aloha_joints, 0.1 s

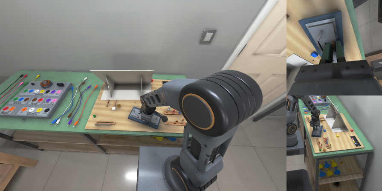R joints -29 10 135 -1 35 -41, 332 152 60, 0 -1 -100, -94 33 0, 13. Torso joints 437. Base. Head 2 50. Camera 17 169 661, 64 2 -77, 4 -100 0
[-0.512, 0.173, 2.359, -0.010, 0.614, -0.711, 0.14, 0.437, 0.000, 0.000, 0.000, 0.038, 0.875]

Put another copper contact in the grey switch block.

[-0.501, 0.124, 2.356, -0.009, 0.665, -0.732, 0.14, 0.437, 0.000, 0.000, 0.000, 0.038, 0.875]
